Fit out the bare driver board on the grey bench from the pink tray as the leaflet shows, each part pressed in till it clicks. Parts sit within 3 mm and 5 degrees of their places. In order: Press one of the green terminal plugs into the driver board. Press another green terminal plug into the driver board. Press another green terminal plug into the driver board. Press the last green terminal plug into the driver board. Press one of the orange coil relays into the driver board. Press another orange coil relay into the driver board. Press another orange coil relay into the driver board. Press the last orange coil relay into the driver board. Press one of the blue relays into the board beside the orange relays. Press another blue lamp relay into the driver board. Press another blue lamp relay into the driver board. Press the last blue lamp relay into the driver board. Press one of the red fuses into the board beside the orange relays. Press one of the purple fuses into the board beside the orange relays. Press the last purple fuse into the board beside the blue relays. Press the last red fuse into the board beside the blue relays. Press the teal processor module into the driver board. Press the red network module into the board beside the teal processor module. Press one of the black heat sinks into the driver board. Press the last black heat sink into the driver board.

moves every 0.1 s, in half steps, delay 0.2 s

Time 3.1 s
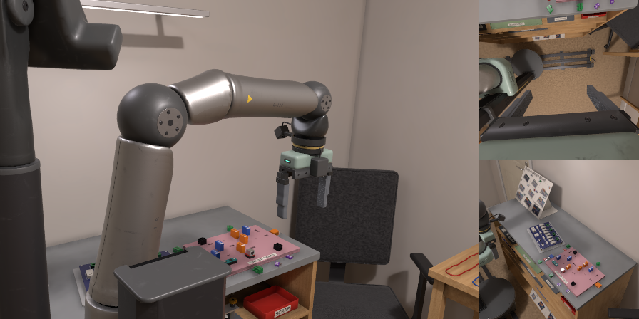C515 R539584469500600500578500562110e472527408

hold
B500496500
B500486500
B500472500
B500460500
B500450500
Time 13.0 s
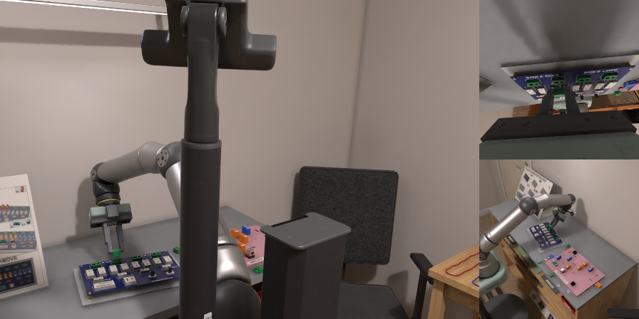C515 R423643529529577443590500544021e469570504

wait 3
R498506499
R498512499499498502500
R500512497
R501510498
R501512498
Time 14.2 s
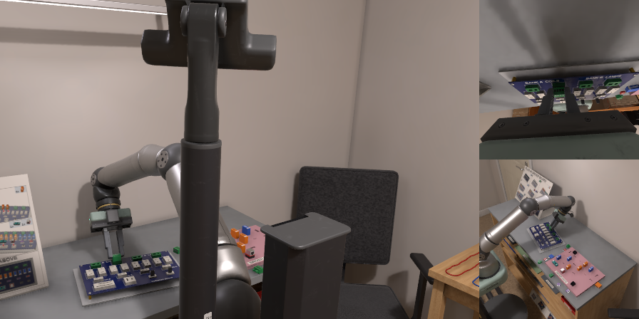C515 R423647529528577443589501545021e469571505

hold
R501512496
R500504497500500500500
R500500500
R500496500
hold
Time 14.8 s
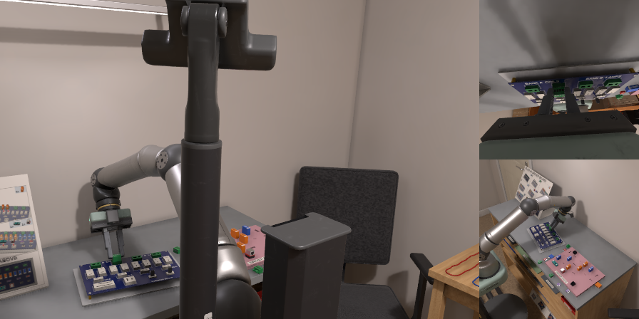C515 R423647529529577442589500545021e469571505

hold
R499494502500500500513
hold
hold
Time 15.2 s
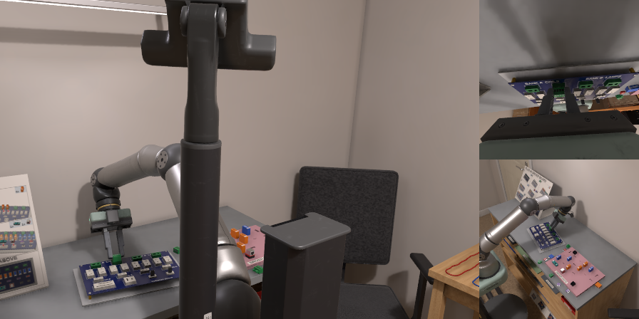C515 R423647529529577443589500545023e469571505

hold
R501492498
R501476498
R500464500
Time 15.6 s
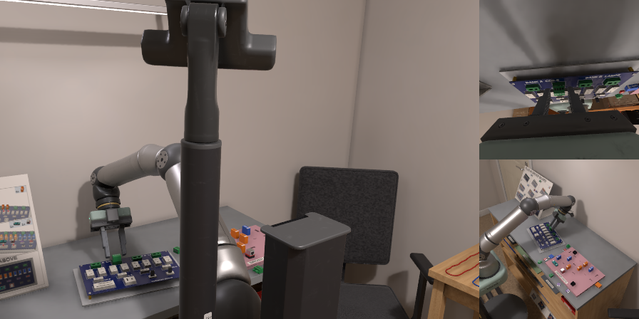C515 R423645529529577443589500545034e469570504

R497460500
R498470499
R500488500
hold
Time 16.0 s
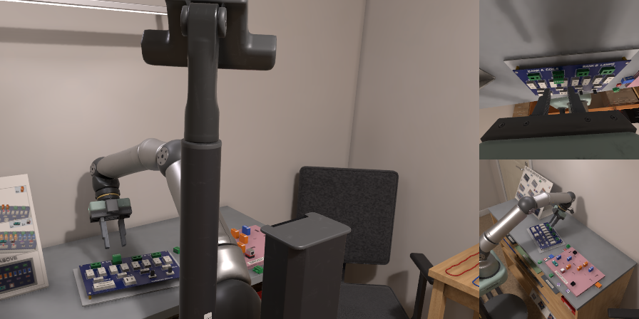C515 R423638529529577443589500545034e469568503

hold
hold
B500494500
B500483500
B500470500
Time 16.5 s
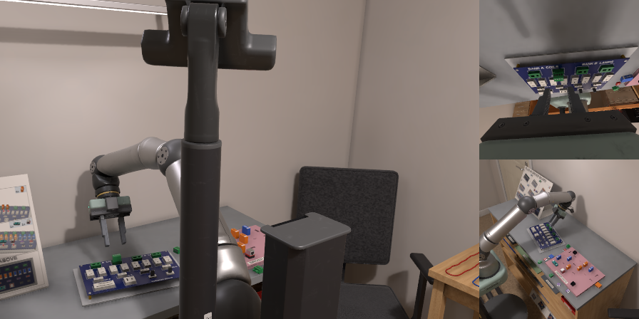C515 R423637529529577443589500545034e470568503

B500458500
B499449500
B499443500
B500440500
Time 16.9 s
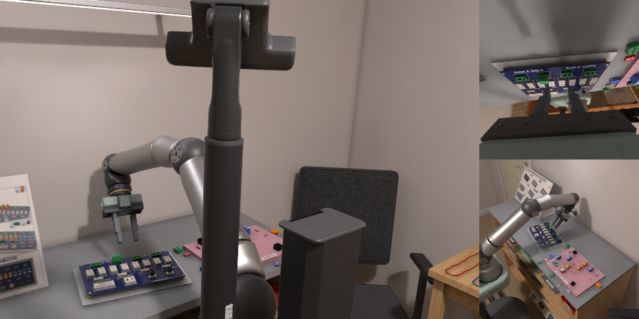C515 R435638538529577443589500545034e484568514

B500439499
B500440499
B500444500
B500451500
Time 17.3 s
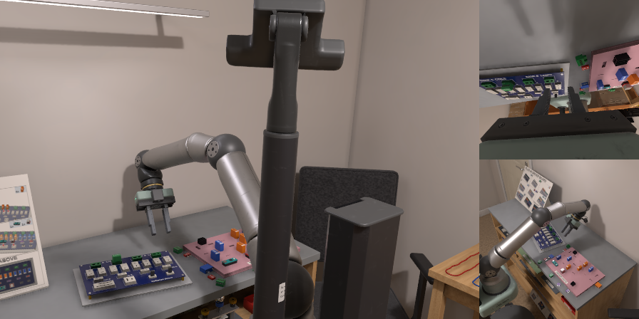C515 R456637555529577443590500545034e505568531

B500461500
B500471500
B500483500
hold
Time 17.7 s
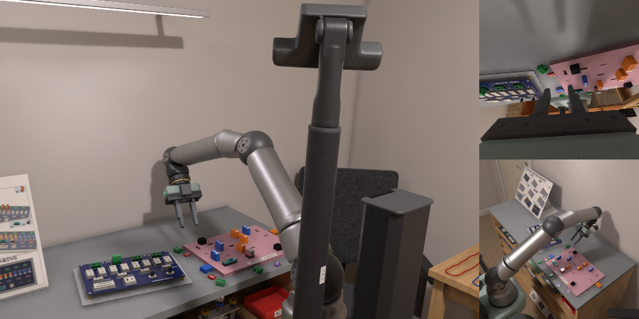C515 R473637568528577442590500545034e519568542

hold
hold
hold
hold
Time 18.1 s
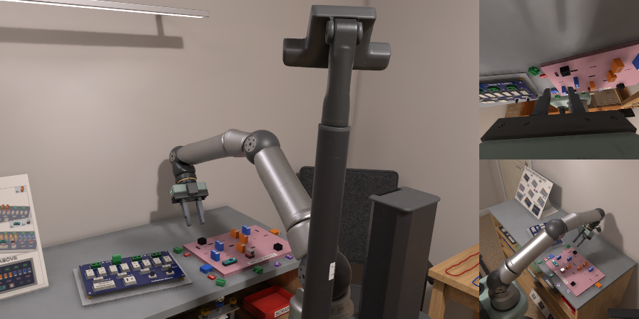C515 R474637570529577443590500545034e520568543

R498500499503504502500
R497500498509508504500
R494500495521518508500
R489500492533528513500
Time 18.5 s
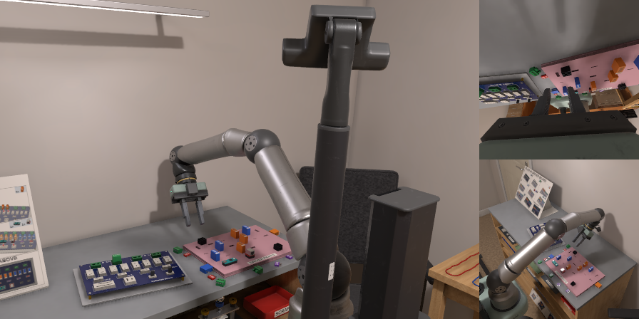C515 R474637570526579444591500542034e522565542

R487498488545536514500
R486500489550540513496
R486498489553542510500
R484498488554542505500
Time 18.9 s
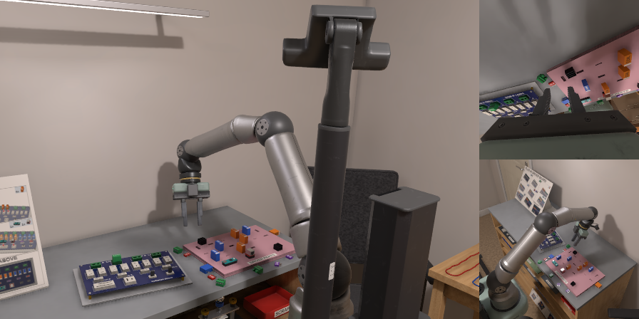C515 R471638567506595468599499517030e529549528

R484498488556540499500
R484500488554540495500
R484500488552542491500
R484500488552542487500
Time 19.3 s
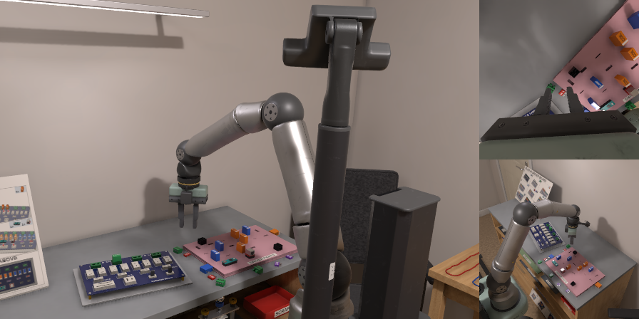C515 R468638565502600508599499485030e529537509

R483500490552542481500
R483498490550542477500
R484498491546540475500
R486500489542536474500
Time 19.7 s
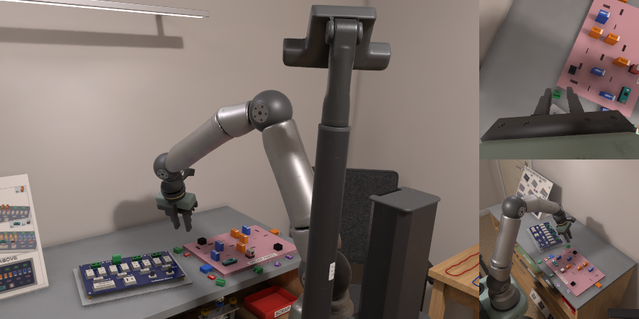C515 R465638562523588541588499453030e518538499

R489508492530526480500
R494518495518516486500e455532506
R498532499509510492500
R497544500
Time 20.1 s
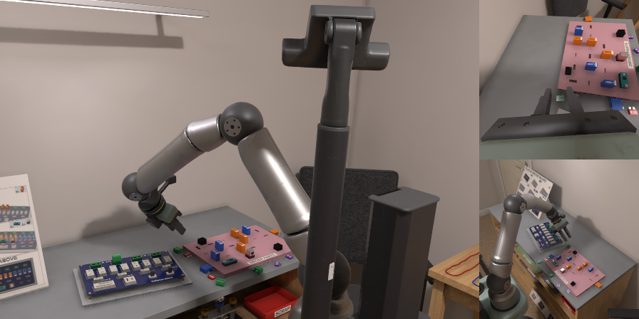C515 R462639560544572553577500436030e504545498

R500536500500500500500
R503522500
R501510498
hold
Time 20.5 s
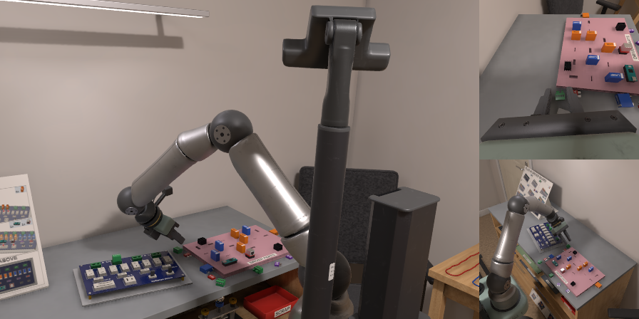C515 R462647560546571554576500435030e500549499

hold
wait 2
R499510502
R500520503
R500522503
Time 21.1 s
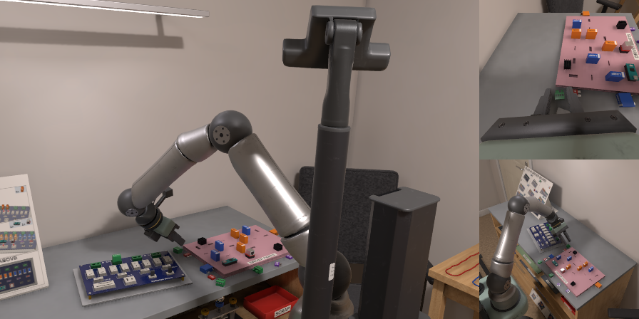C515 R462648560546571553576500435030e499549499

R500520500
R498516499
R500510500
R500506500
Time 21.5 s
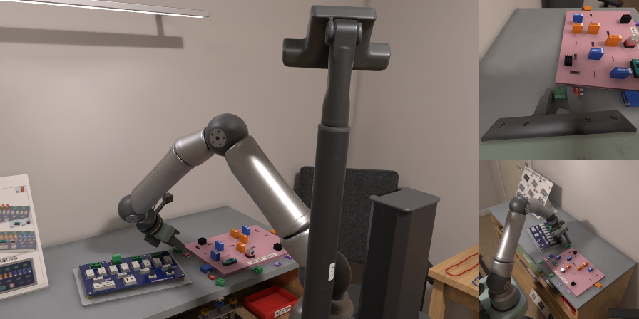C515 R462652560546571553576500435030e497551500

hold
hold
R500500500500502500470
hold
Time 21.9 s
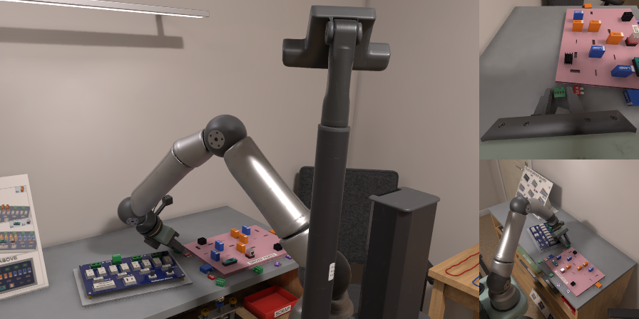C515 R462653560546571554576500435030e496552500

hold
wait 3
R500484500
R498464499499498502500
R495442496492492507500
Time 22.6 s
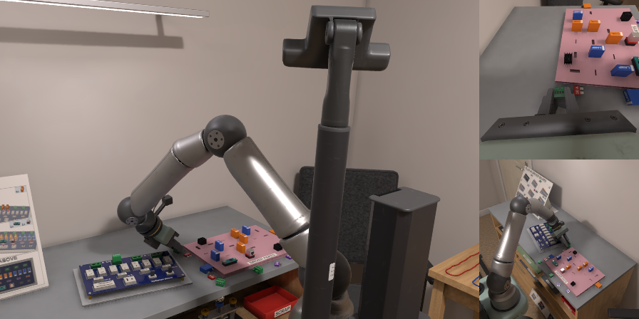C515 R462653560547571553575499434021e497551500

R490426490485486514500
R482418481473476519500
R474422475462466524500
R471438475456462525500
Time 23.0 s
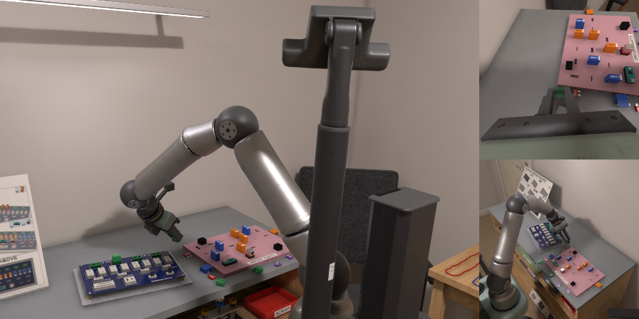C515 R460639559537578550581500441021e510541497

R468460473450462523500
R466482472448460519500
R469494471448460516500
R467502470446460512500
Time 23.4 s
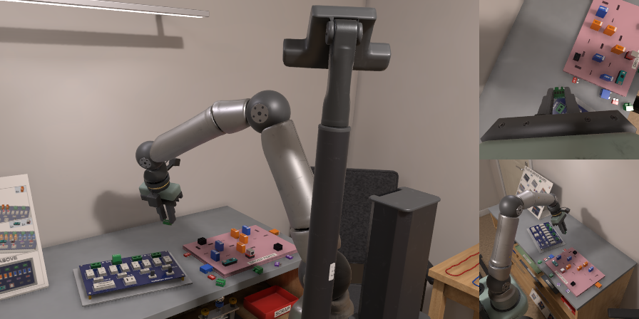C515 R454627553510596526594499467021e523536499

R466504472444460508500
R467504470443460502500e474548584
R469502471444460498500
R469502471445460493500
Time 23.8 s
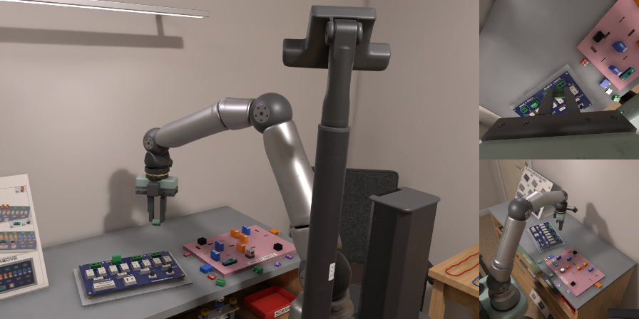C515 R446626546500599487600500498021e520543513

R469504471446460489500
R471504473448462486500
R474508475454466485500
R480522480468476486500
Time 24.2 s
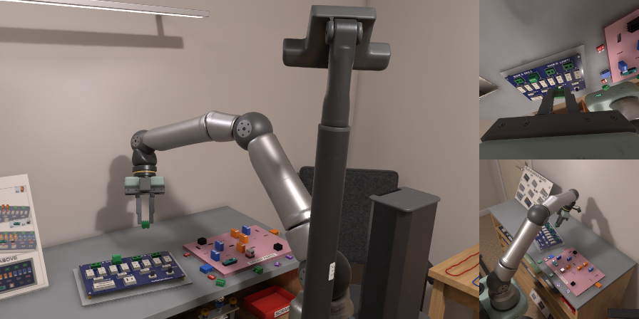C515 R439626540515585450596500529021e507561529

R488542486480484490500
R495562494489492494500
R498576499
R500560500
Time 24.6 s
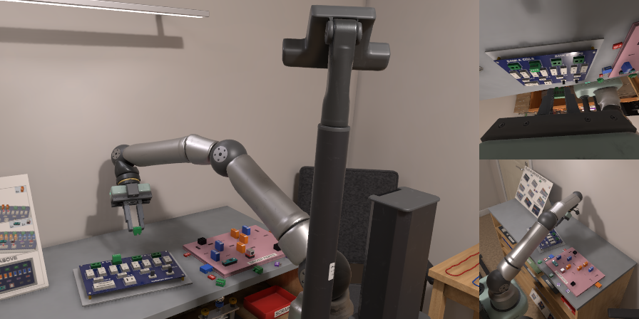C515 R436632536531571437590501544021e497577533

R500534500
R500516500
R500506500
R500502500
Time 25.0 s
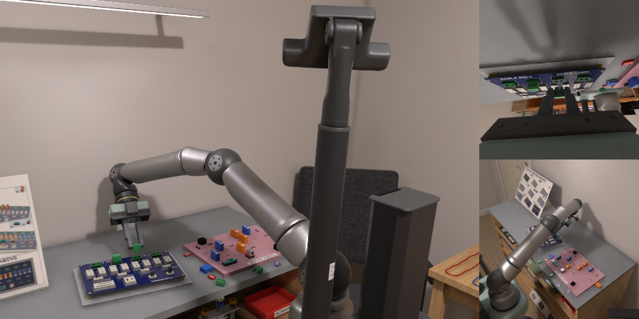C515 R436643536531570436590500544021e496580534

R500502500
hold
hold
hold
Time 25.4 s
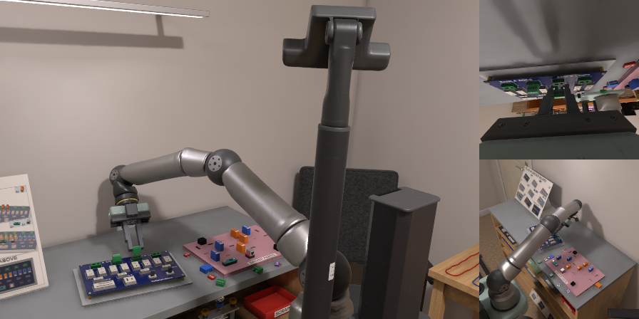C515 R435644536531571436590500544021e496580534

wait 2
R501506498
R500510497502498501500
R501510498
R500508500
R500512500
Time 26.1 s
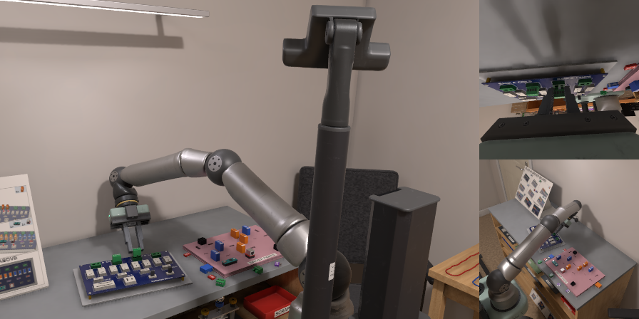C515 R436646536532571437589500545021e495580534

R501518498
R502526497
R502532494
R502534494
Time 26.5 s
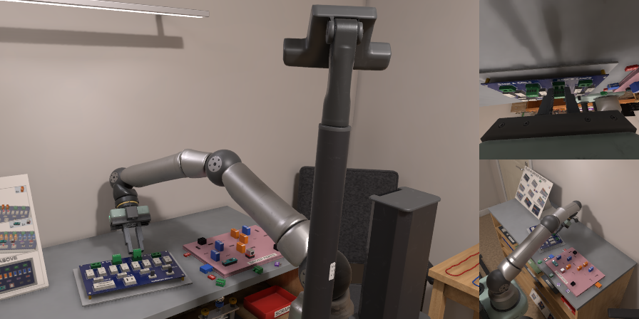C515 R436646536531570436589501545021e495581535

hold
hold
hold
R501518496
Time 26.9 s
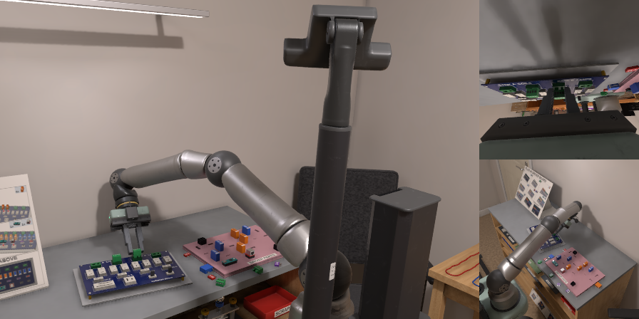C515 R436646536531570436589501545021e495581535

R501508498
R500500500
R500496500
hold
hold
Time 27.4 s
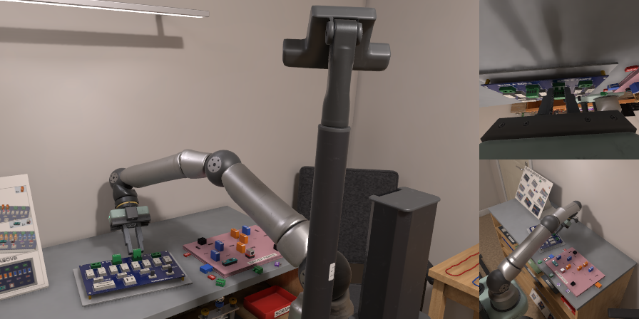C515 R436646536532571437589500545021e495580534

hold
R500492500
R500488500
hold
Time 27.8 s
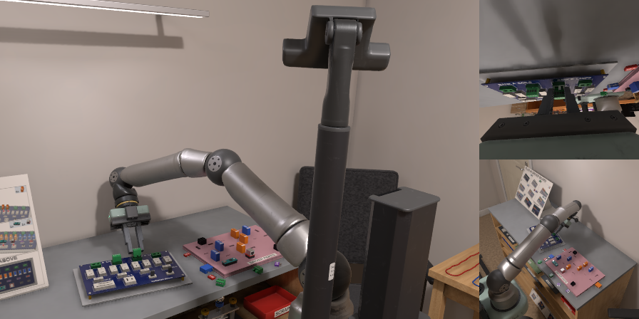C515 R436646536532571437589500545021e495580534

R500502500
hold
R500504500
hold
